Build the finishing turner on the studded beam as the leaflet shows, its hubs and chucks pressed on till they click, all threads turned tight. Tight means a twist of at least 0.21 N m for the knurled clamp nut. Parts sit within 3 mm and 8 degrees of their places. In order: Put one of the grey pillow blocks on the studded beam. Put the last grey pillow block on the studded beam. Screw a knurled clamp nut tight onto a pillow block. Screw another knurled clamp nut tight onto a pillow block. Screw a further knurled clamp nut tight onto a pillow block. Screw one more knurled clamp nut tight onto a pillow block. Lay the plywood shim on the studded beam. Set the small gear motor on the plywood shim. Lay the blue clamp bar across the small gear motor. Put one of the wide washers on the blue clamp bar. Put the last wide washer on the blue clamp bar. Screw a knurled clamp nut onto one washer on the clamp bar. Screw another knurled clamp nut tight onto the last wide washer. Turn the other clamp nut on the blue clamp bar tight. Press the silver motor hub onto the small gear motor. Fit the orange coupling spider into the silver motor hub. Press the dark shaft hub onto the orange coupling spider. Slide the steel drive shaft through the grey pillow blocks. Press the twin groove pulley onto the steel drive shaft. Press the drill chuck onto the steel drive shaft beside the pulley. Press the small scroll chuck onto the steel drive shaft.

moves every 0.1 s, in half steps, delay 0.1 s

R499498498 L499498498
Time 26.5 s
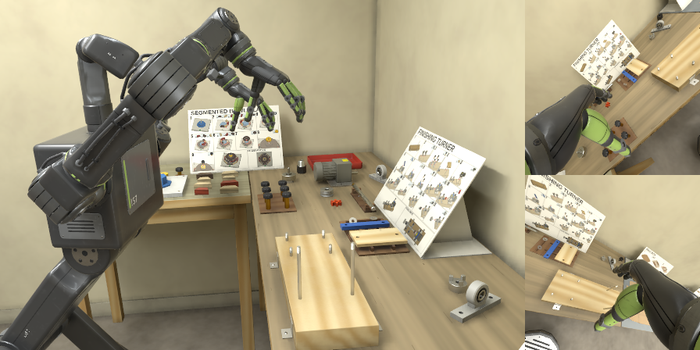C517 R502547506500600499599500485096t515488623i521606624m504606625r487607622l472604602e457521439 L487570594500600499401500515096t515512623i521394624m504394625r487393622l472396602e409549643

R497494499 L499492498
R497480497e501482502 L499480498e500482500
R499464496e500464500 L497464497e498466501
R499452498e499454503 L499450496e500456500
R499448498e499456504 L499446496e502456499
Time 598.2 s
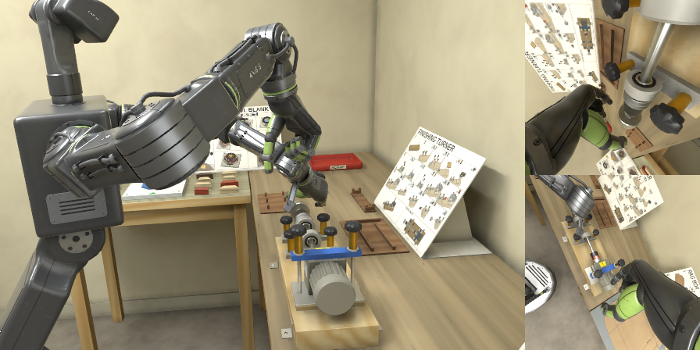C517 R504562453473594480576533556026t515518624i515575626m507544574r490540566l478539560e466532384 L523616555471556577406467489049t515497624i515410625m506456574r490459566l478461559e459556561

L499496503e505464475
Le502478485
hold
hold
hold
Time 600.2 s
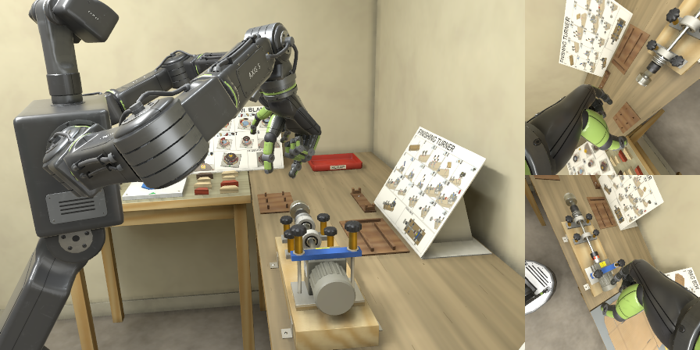C517 R504562453473594480576533556026t515518624i515575626m507544574r490540566l478539560e466532384 L498569568467585540406467493049t515497624i515410625m506456574r490459566l478461559e436525597

L423464547477494501500
L421468548477494501500
L419474550477492501500
L418478551477492499500e411516551
L416484552477494499500e406522546
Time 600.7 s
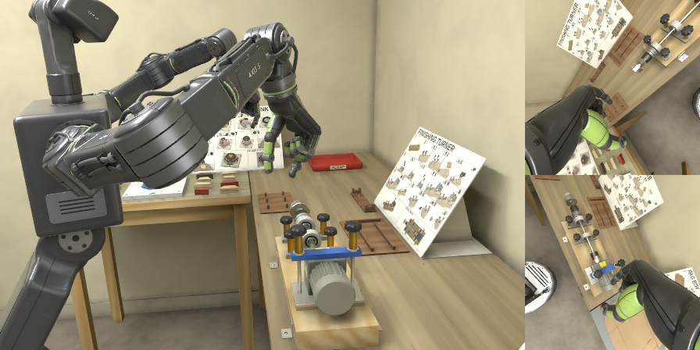C517 R504562453473594480576533556026t515518624i515575626m507544574r490540566l478539560e466532384 L477561581466592519406466495049t515497624i515410625m506456574r490459566l478461559e415527614

L417490549477494501500e408530540
L421498548480494502500e413530529
L432502542484494501500
L450506528487496500500
L469506516
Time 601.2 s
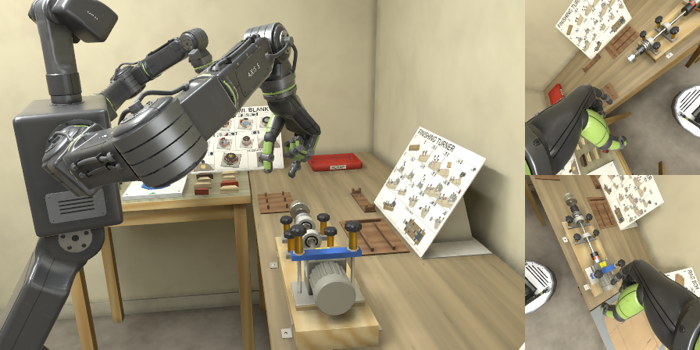C517 R504561453473594480576533556026t515518624i515575626m507544574r490540566l478539560e466532384 L456560592466594500406467496049t515497624i515410625m506456574r490459566l478461559e390535624

L485504507
hold
hold
hold
hold
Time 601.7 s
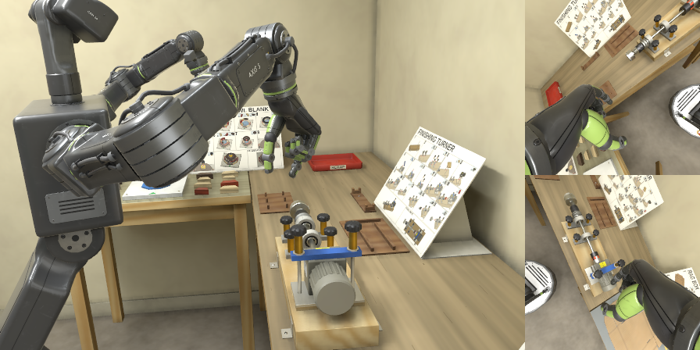C517 R504562453473594480576533556026t515518624i515575626m507544574r490540566l478539560e466532385 L454561594466594499406466496049t515497624i515410625m506456574r490459566l478461559e385537625

hold
hold
hold
hold
hold
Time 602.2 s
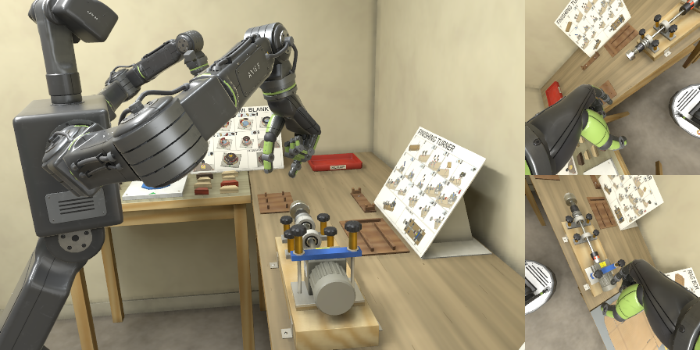C517 R504561453473594480576533556026t515518624i515575626m507544574r490540566l478539560e466532384 L454561594466594499406466496049t515497624i515410625m506456574r490459566l478461559e385537625

hold
hold
hold
hold
hold
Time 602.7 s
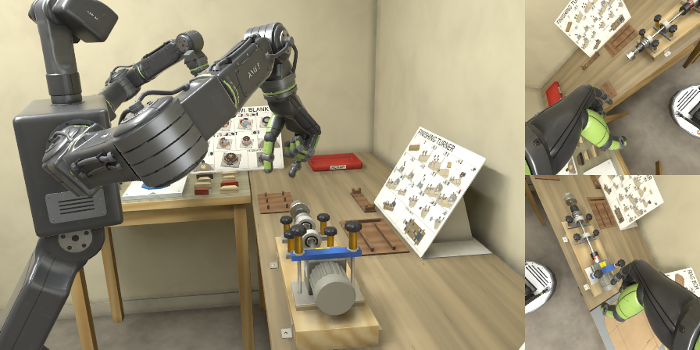C517 R504561453473594480576533556026t515518624i515575626m507544574r490540566l478539560e466532384 L454561594466594499406466496049t515497624i515410625m506456574r490459566l478461559e385537625

done
